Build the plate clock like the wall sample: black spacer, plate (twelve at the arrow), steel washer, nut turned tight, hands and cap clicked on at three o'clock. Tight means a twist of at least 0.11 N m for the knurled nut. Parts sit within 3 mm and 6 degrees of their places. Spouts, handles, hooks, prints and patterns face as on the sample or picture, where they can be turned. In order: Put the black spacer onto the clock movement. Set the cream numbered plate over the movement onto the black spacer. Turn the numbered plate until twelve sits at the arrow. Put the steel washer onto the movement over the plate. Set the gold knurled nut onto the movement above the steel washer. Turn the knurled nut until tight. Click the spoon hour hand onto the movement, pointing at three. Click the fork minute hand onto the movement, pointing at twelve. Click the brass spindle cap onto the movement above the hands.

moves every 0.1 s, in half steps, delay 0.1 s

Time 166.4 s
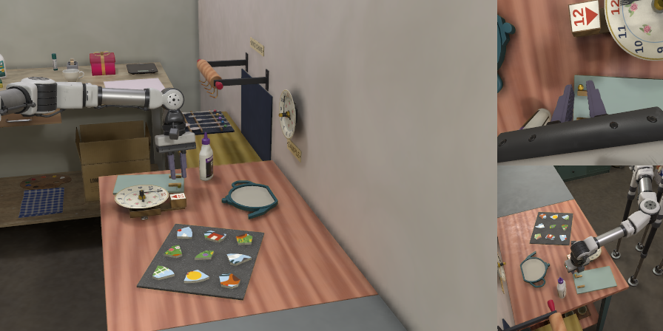C522 R452671640507598480406500466021e364601617

R500500500
hold
R502506500
R502518500
R502528500
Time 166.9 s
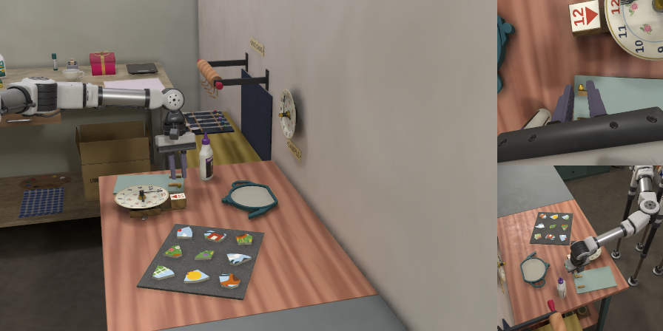C522 R452672641507598480406500466021e365601617

R502534500
R502530500
R500524500
R500514500
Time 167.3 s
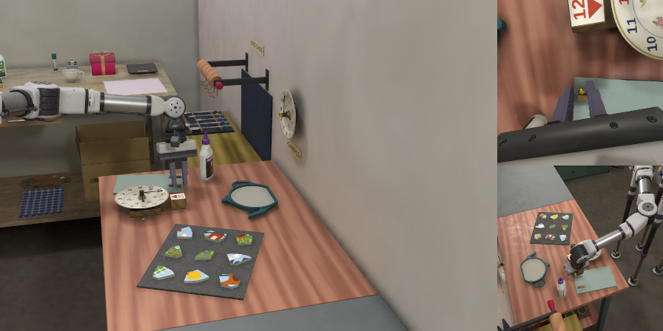C522 R452678641507598480406500466021e366604616

hold
hold
R500500500500500500479
R500496500
hold
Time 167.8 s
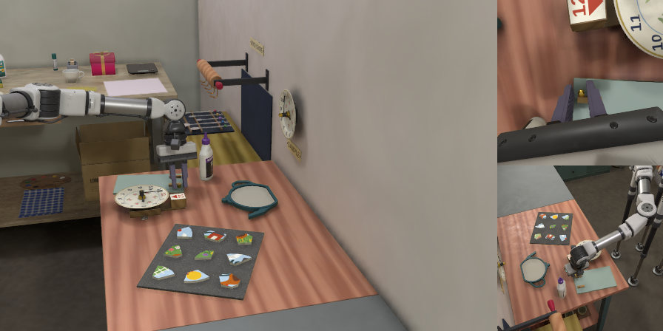C522 R452679641507598481406500466021e366604616

hold
hold
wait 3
R500486500500498500500
R496468496500496500500
